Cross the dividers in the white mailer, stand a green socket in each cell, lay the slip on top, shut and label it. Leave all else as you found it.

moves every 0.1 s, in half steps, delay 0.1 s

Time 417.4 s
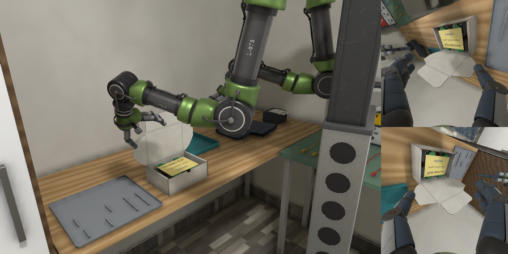C520 R517594540437570466472438426118t500432646i512567647m488567647e627558512 L459594488541570559424562481118t500568646i512433647m488433647e530560433

hold
hold
hold
R489504518501492504500 L485504513504508502500
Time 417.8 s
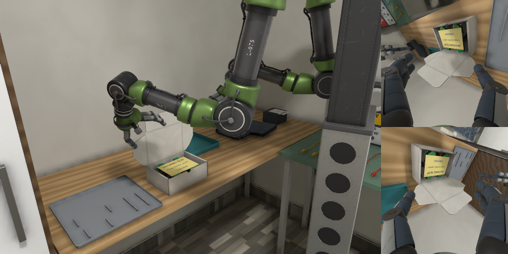C520 R518594540437569466472438426118t500432646i512567647m488567647e627558512 L459594488541570559424561481118t500568646i512433647m488433647e530560433

R475512538502482509500 L467510529510516502500
R455520567505470514500 L443520550515526502500
R442528589506462519500 L427526565520532504500
R436528597507460520500 L419528572520536504500
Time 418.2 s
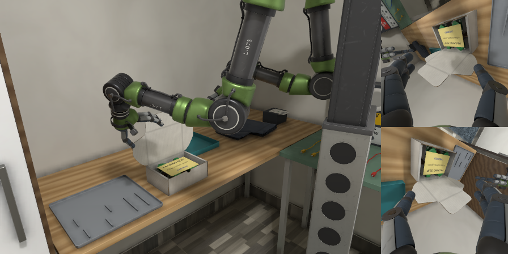C520 R513596546437567460483438423118t500432646i512567647m488567647e618560514 L453596492546567558422562491118t500568646i512433647m488433647e521558436

R438526593506462519500 L425524569520534504500
R446520566506472516500 L448520562515526505500
R452516537504482510500 L478514554511516504500
R451512496504494504500 L517512552504504504500
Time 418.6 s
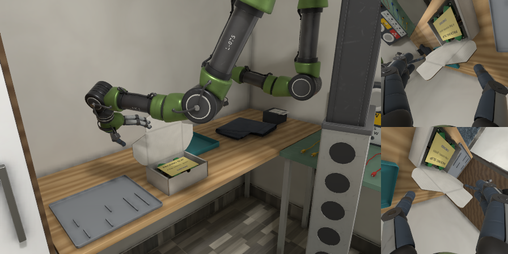C520 R503600559440562450504440420118t500432646i512567647m488567647e606562521 L442601503555562555421560511118t500568646i512433647m488433647e506552442

R445510468503506497500 L542508554497492503500
R446506463499524487500 L546506552487474501500
R452502470496542477500 L535502546477458499500
R459498483493556468500 L522500540470444497500
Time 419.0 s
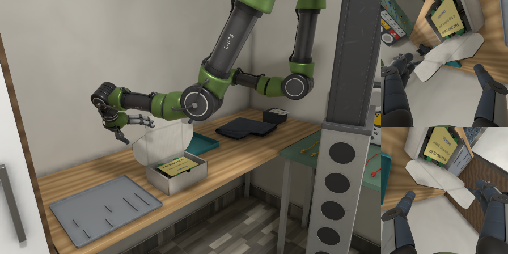C520 R494602555439564453499440420118t500432646i512567647m488567647e602562523 L447602512552564557420560506118t500568646i512433647m488433647e512554444

R465496491492562464500 L514498533463438495500
R474498491487566461500 L513498526459434490500
R482500486481566461500 L516498515457434485500
R492502475475564460500 L525502507459436481500
